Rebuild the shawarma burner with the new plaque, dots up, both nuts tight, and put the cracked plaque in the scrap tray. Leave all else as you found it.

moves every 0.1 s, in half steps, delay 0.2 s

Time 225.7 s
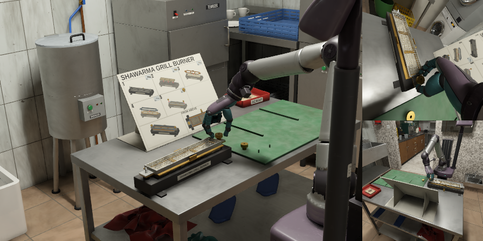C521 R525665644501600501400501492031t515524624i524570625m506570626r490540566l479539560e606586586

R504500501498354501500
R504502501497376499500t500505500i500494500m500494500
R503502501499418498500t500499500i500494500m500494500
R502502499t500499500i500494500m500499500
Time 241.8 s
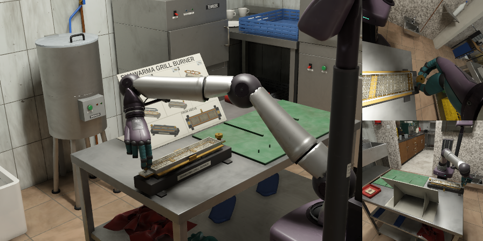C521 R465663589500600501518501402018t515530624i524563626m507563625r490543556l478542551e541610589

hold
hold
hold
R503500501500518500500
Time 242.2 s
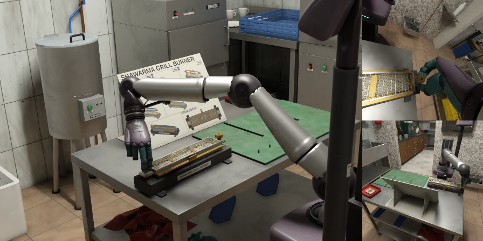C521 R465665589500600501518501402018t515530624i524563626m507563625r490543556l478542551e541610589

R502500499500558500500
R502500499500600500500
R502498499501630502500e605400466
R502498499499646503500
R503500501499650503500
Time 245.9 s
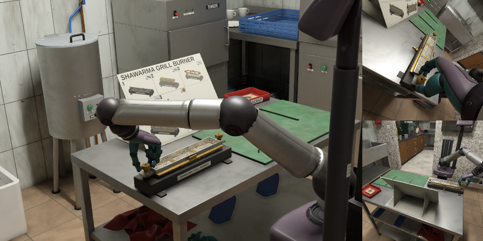C521 R465665589500600500574500567032t515523624i524569626m507570625r490541564l478540558e530609537

R506498498502352499500r500500501
R504498499502344499500
R502498495502342499500
R502498495503348501500
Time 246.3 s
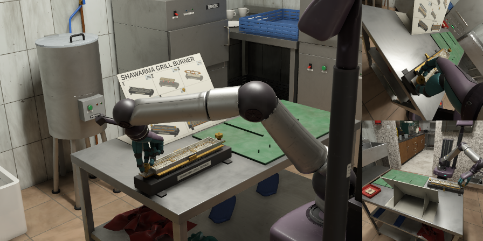C521 R466665589500600500528500596032t515523624i524570625m507570625r490540566l479539559e543597532

R502498495501354502500
R503498497501368502500
R504496499501380504500
R503494501501390504500
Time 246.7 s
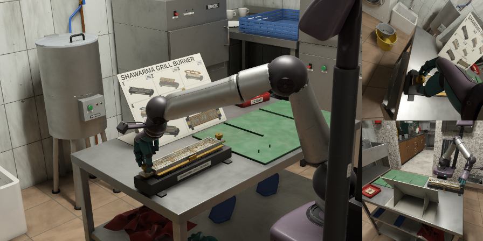C521 R466665589501600499450501586032t515523624i524570625m506570625r490540566l479539559e561584540

R503494501501396504500
R501494502501398504500
R501494502499398504500
R501494504499392503500t499500500
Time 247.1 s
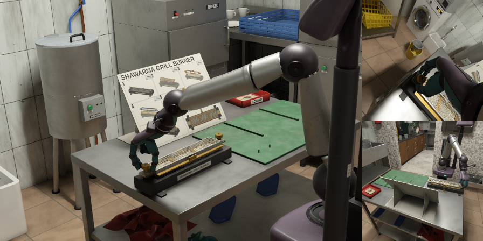C521 R466666588502600500409502541032t515523624i524570625m507570625r490540566l479539559e569581552

R501494504499382503500t497499500
R501494502497370503500
R500496500497358503500e442556608
R501494502495348504500
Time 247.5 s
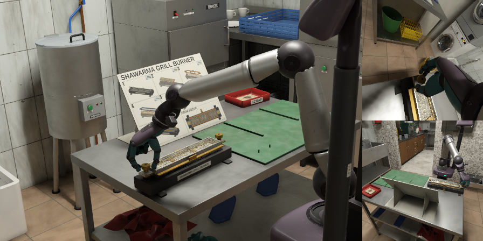C521 R466665588502600501401502487031t516524624i524570625m507570625r490540566l479539559e569583565

R503496501496344501500
R503496503496342501500t500505500i500496500m500495500
R505498502497342499500
R506498504497360499500t500501500i500496500m500495500
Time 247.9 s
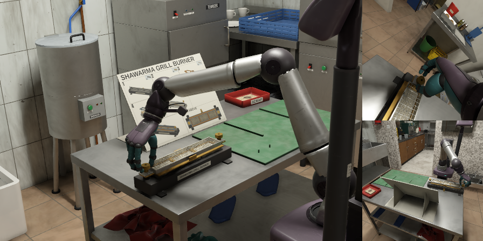C521 R465665588500600502438502422032t515524624i524570625m507570625r490540566l479539559e560592581

R505500502497404499500t500498500i500496500m500495500
R505500502497448499500i500496500m500495500
Rt500499500i500496500m500495500
R503498501499508498500i500495500m500500499
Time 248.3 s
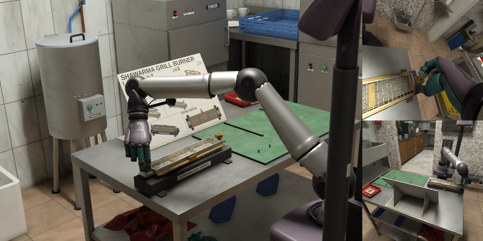C521 R465665588499600501508501400024t515525624i524565625m507564625r490540566l479539559e544607589

R503500501499554498500i500495500m500501499
R503500501500600500500t500504499i499499499m500497499e577424485
R503498501500632500500t501509499i498497499m500494499r500500498l500500499
R503498501501646502500t501514497i498495498m499491498r500500497l501500497
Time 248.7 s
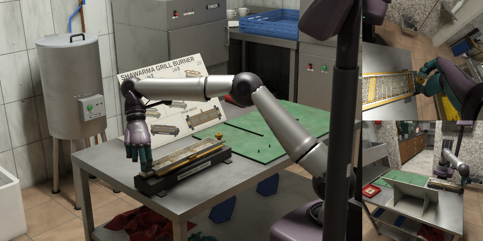C521 R465665588500600500510500400023t515524624i525561626m507562625r490540566l479539559e543608589

R503498503499652503500t502514497i499494498m499492497r500500497
R505498502499654503500t502515497i499493498m499491497r500500497l501500497
R505498502499654503500t502515496r500500497
R505498502501648502500r500500497l500500498
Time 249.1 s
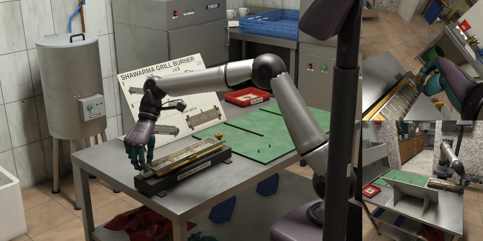C521 R465665588501600501443501418019t514527624i523560625m506560626r490540563l479539557e558593583

R507498502501634504500m500491496r500500497l500500498
R506498500501622504500
R506498500501612504500t503513497m500490496r500501497l500501498
R506498498501606504500
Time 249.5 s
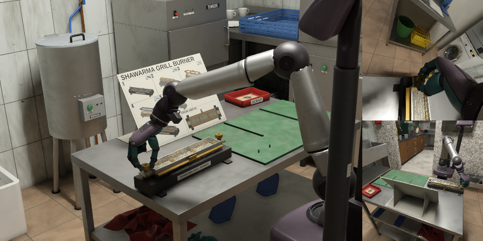C521 R465665588502600500402502482018t514528624i524561625m506561626r490540560l479540554e569583567

R506498498501602502500
R504498499501606502500t501512497i499491497m499489495r499501499l500501499
R504498499501612502500e457516411
R504498499503622501500
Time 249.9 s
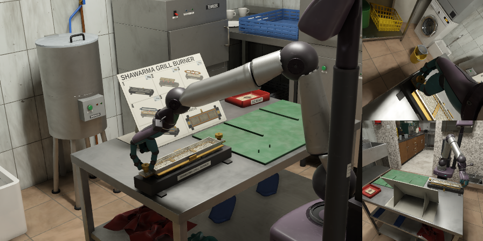C521 R465665589501600500408501539018t515529624i524562626m506562626r490541557l479541552e570581554

R503498497503632501500r500501499l500501499
R503496497504642501500
R503496497504648501500
R503496497504652501500
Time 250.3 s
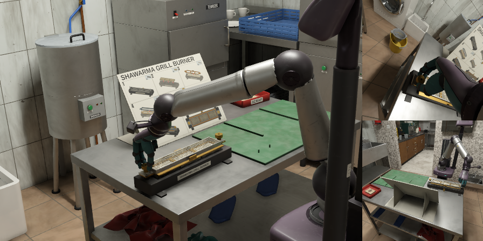C521 R466665589500600499447501585017t514529624i525561625m506561626r490542556l478542551e562584541

R503498497502652499500
R502498495502646499500
R502498495500614500500t502514496i498494498m500491496r500501500
R502498495499578498500t502511497i499495498m500493497
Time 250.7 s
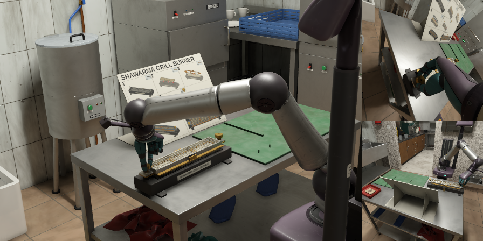C521 R466665589499600500523500597018t514528624i524560625m506560625r490542556l478542551e545595533

R502498495499550498500t501504499i500498499m500497499r499500500
R501498497499534498500t500499500i500501500m500501500r500499500
R501498497500522500500t500496500i500503500m500503500
Rt500494500i500504500m500504499
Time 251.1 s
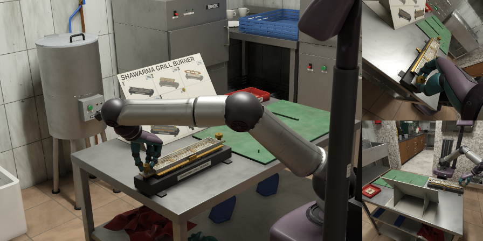C521 R466665589500600500568500573018t514528624i525561625m506561626r490543556l478542551e532606535

Rt501494500i500508500m500508499r500500503l500498503
Rt501499500i499507500r500499504l501497505
Ri499504500r500498507l500499503
Rm501501500l501499505
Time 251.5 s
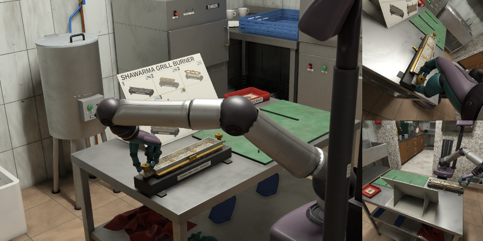C521 R466665588500600501575500567029t514522624i525566625m506566625r490542557l478542551e530609537

Rr500500504
R502498499500490500500m500499500r500500502l501499504
R502498499500450500500r500500502
R504496499500406500500
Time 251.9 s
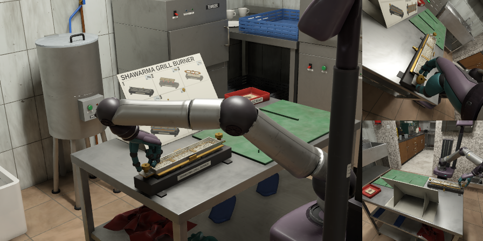C521 R466665588500600501575500566033t514523624i524570625m506571625r490540564l479539558e530609537

R504496499500370500500r500500501
R504496501500352500500
R504498499502344499500
R503498497503342501500
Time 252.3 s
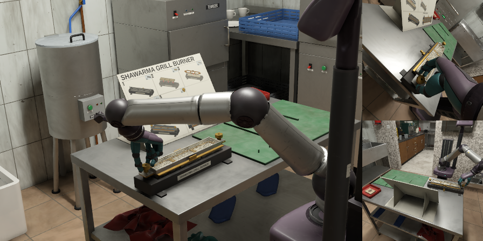C521 R465665589500600500546500589032t514523624i524570625m506570625r490540566l479539560e538601533

R504498494503348501500
R504498494501354502500
R503498497501368502500
R502496499501380504500
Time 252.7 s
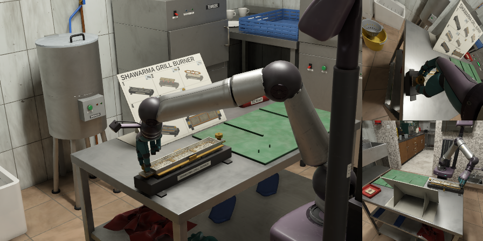C521 R466665589501600499467501594032t514523624i524570625m506570625r490540566l479539560e558586538

R502496499501390504500
R503494501501396504500
R503494501501398504500
R501494502501398504500
